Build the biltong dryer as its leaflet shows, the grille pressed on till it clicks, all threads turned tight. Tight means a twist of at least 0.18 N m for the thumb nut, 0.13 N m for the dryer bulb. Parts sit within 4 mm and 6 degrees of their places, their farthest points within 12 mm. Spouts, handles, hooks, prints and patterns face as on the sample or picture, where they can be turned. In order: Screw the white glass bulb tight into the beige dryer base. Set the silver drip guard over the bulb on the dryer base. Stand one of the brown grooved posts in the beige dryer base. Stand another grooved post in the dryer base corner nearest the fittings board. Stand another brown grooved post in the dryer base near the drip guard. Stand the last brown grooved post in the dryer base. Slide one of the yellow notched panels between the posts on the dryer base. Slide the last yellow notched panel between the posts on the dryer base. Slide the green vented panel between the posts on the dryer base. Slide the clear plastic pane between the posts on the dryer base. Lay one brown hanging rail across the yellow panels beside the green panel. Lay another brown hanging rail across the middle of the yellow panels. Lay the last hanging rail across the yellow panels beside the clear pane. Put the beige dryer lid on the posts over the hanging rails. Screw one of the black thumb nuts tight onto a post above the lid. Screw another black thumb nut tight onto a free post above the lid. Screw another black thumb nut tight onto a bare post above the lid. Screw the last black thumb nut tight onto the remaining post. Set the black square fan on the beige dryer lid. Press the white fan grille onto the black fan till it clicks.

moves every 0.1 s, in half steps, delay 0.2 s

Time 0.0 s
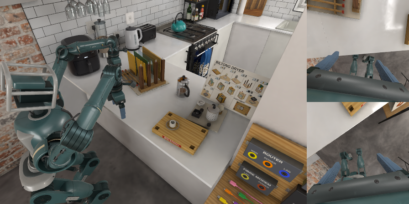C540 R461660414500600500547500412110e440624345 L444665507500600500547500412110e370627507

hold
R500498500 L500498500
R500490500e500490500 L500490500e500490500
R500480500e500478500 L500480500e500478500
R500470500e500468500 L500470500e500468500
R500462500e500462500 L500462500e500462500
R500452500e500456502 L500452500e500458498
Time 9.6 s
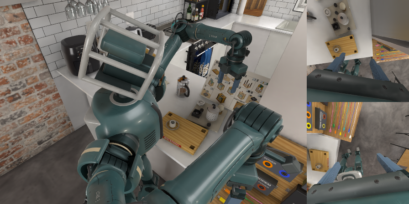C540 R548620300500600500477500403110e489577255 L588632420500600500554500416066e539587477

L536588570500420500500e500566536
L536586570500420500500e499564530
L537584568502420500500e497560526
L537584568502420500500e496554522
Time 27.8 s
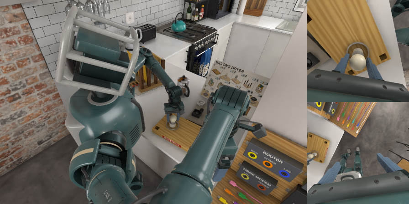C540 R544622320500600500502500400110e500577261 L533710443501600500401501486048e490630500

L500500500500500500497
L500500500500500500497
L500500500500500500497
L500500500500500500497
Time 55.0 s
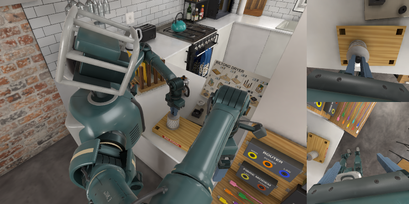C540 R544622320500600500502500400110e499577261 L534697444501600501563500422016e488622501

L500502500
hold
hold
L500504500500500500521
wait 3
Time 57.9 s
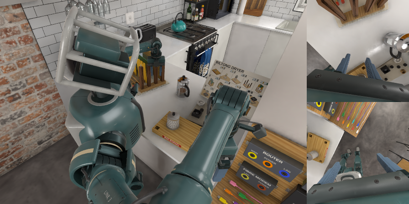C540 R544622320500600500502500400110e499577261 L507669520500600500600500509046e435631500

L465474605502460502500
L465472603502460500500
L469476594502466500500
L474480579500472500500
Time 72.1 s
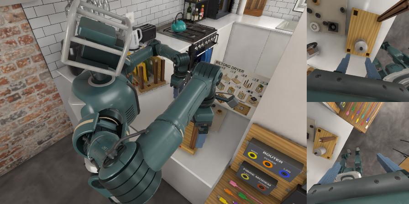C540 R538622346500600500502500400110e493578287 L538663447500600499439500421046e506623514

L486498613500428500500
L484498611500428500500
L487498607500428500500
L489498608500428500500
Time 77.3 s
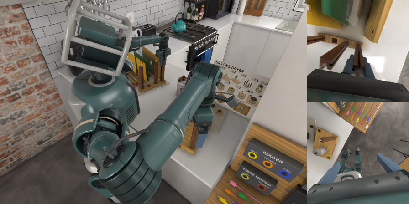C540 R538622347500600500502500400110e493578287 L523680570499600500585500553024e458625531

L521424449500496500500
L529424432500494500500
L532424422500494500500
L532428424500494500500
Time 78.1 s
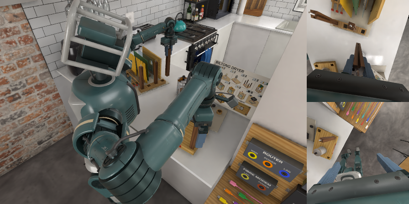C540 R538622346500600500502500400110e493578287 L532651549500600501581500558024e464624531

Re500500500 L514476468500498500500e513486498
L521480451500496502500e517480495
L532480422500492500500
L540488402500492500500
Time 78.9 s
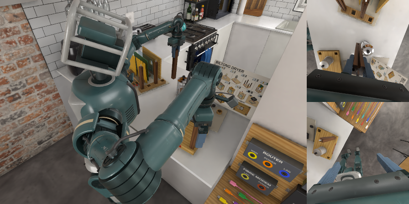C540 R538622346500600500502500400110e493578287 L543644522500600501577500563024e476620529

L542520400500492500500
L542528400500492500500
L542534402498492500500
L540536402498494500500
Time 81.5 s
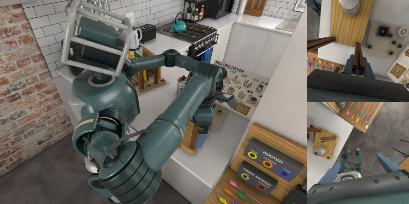C540 R538622346500600500502500400110e493578287 L580675432500600500561500579024e528626486

L500508500
L500518498
L500520498
L500516500
L500510500
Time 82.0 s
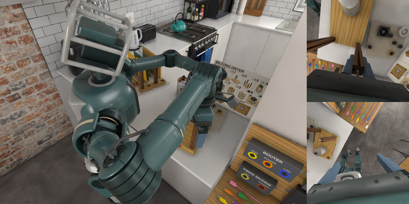C540 R538622346500600500502500400110e493578287 L580678431500600500561500579024e528627486

hold
hold
hold
L500512500
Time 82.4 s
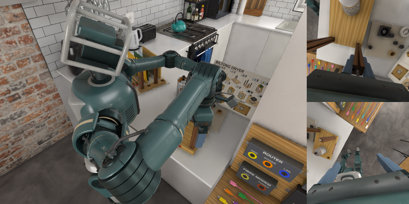C540 R538622346500600500502500400110e493578287 L580679431500600500561500579024e528627486

L500520500
L500528500
L500534500
L502540502
L502546502
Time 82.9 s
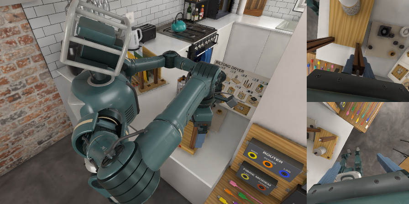C540 R537622346500600500502500400110e493578287 L580680431501600500561500579024e528628485

L502548502
L500546502
L500540502
hold
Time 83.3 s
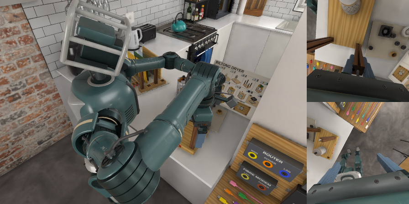C540 R537622346500600500502500400110e493578287 L580683431500600500561500579024e528630485

hold
L500514502
L500502502
L500500500
hold
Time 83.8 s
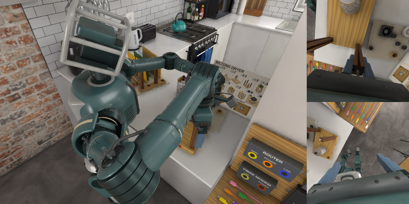C540 R537622346500600500502500400110e493578287 L580684431500600500561500579024e528630486

L500500500
hold
L500500500500500500522
hold
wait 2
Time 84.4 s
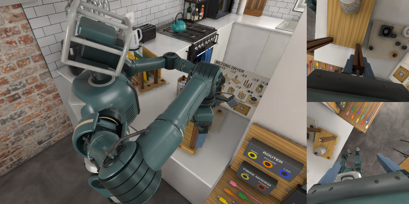C540 R538622346500600500502500400110e493578287 L580684431500600500561500579024e528630486

hold
hold
hold
hold
hold
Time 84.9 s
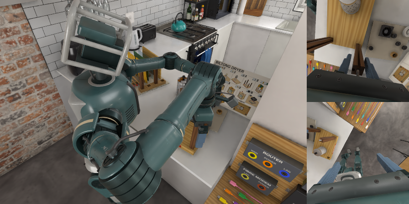C540 R538622346500600500502500400110e493578287 L580684431500600500561500579046e528630486

hold
L500476500
L500452500
L500438500
L500440500
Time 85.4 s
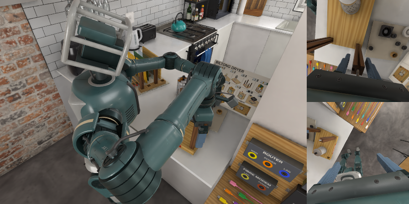C540 R538622347500600500502500400110e493578287 L580681431500600500561500579046e528628486

L500440500
L500440500
L500442500
L498448500
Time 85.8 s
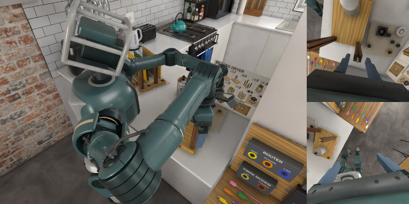C540 R538622346500600500502500400110e493578287 L580670431500600500561500579046e528623485

L498468500
hold
hold
hold
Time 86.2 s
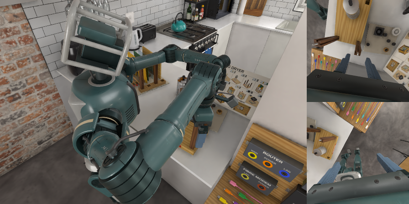C540 R538622346500600500502500400110e493578287 L580659431500600500561500579046e528618484

L500500500 B496499500
B483498500
B468496500
B458495500
B459495500
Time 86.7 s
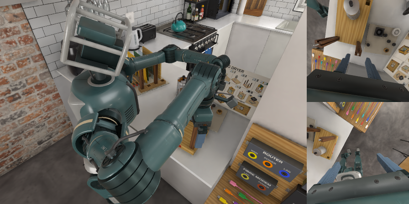C540 R536622346499600500502500400110e490578287 L578660431500600500561500579046e525618484

B471497500
hold
hold
hold
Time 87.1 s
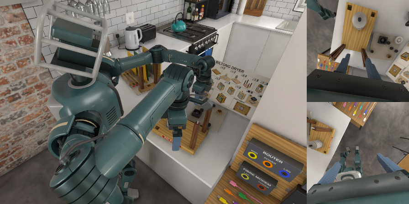C540 R518621343500600500502500400110e475578284 L561659428501600500561500579046e510618482

hold
hold
hold
hold
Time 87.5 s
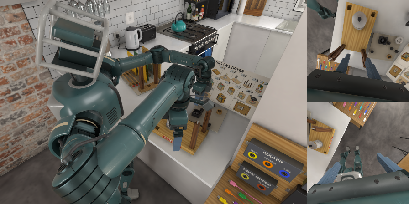C540 R520622344500600500502500400110e475578285 L562659429500600500561500579046e510618482

hold
hold
L473500538500502500500
L448502576500506500500
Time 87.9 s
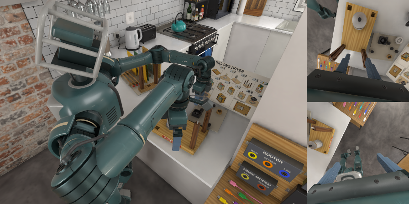C540 R520622344500600500502500400110e475578285 L562659429500600500561500579046e510618482

L434502598500506500500
L432502597500506500500
L432502593500508502500
L432502593500508502500
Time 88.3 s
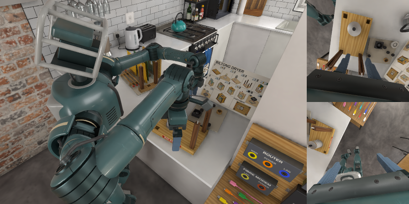C540 R519622344500600500502500400110e475578285 L551659444501600500563500577046e499620500

L432502595500506502500
L434502596502506502500
L434502594502506502500
L435502592500508500500
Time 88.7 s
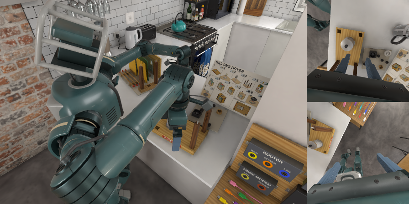C540 R519622344500600500502500400110e475578285 L537660463500600500567500574046e482622516

L434502594500508500500
L434502594500506502500
L435502592500506502500
L435502592502506500500
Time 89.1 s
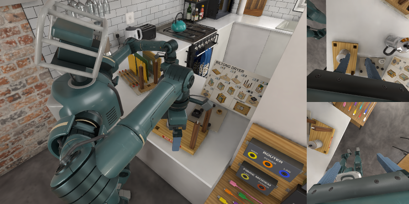C540 R519622344500600500502500400110e475578285 L524660483500600500571500570046e461624526

L434502594502506500500
L434502594500506502500
L437502592500508502500
L437502592500508500500e413504497
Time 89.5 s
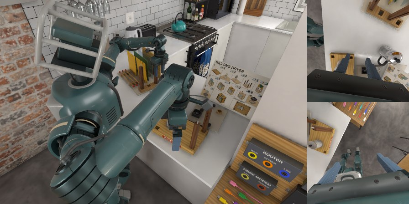C540 R519622344500600500502500400110e475578285 L510660502500600500574500567046e439624529

L435502592502506500500e418506491
L435502592502506500500e427506489
L435502592500506500500e436504484
L437502590500506500500
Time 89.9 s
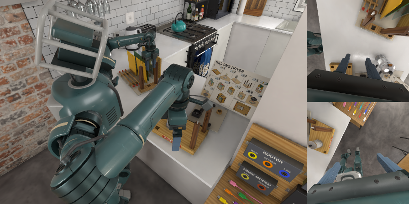C540 R519622344500600500502500400110e475578285 L496661522500600501577500563046e421625527

L442502583502506500500
L453502569502506500500e466486488
L473500540
L489500514
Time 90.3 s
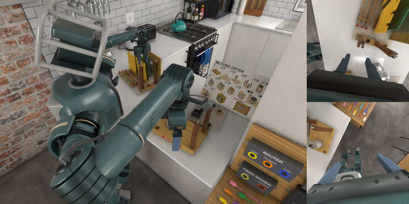C540 R519622344500600500502500400110e475578285 L485661538500600500580500560046e413625524

hold
hold
hold
hold
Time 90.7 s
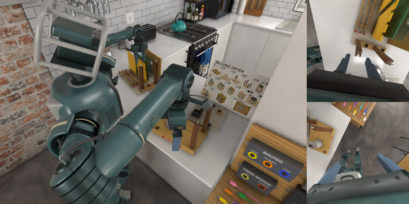C540 R520622344500600500502500400110e475577284 L481661544500600501581500559046e410623523

L502500500
L504498501
hold
L500500500
hold
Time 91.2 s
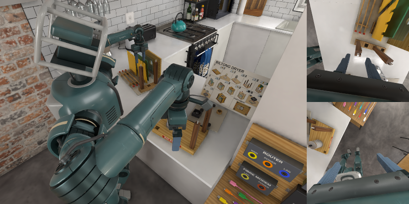C540 R519622344500600500502500400110e475577284 L481661544500600501581500559046e411623523

hold
L500530500
L502558500498500502500
L500574500
L500572500
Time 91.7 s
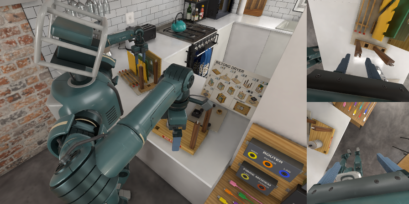C540 R519622344500600500502500400110e475577284 L481667544499600500581500559046e410623523

L500570500
L500562500e500506500
L500540500
hold
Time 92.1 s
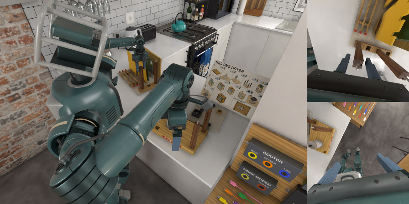C540 R519622344500600500502500400110e475577284 L481682544499600500581501559046e409623523

hold
L500500498500500500460
L500500500500500500460
L500500500500500500460
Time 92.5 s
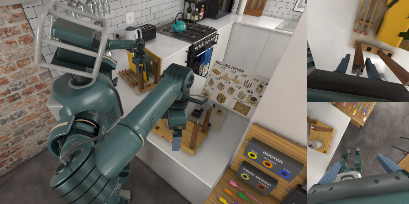C540 R519622344500600500502500400110e475578285 L481683544499600500581501559046e409623523

L500500500500500500463
hold
L498500500
hold
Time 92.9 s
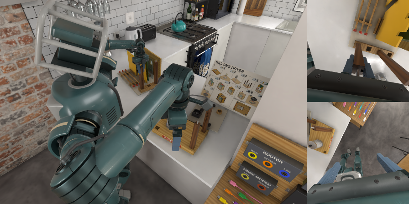C540 R519622344500600500502500400110e475578285 L482683544500600500581500559024e409623523

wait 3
L498500500
hold
hold
L498472500
L498444498
L509436485
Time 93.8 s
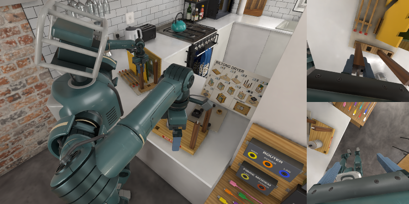C540 R519622344500600500502500400110e475578285 L481683544500600500581500559024e409623523

L524450468500498502500
L546472445500496500500
L562490426500494500500
L566498416500492500500
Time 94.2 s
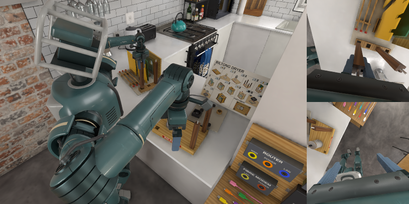C540 R519622344500600500502500400110e475578285 L483672541499600500580501559024e411623523

L563500410500492500500
L557502407500492500500
L554500406500492498500
L548500403498492498500
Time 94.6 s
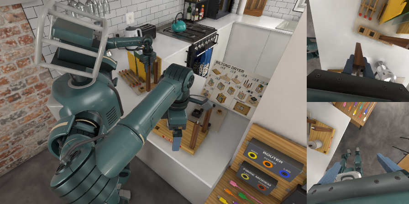C540 R519622344500600500502500400110e475578285 L496671524499600500577501563024e422623527

L540500400498492500500
L535500399500492500500
L531500398500492500500
L525500395500490500500
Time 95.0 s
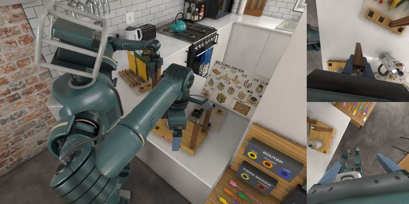C540 R519622344500600500502500400110e475578285 L507671501499600500573501568024e440625529

Re500500500 L519500394498490500500e581500488
L511500392498492500500
L505498393500492498500
L499502392500492500500
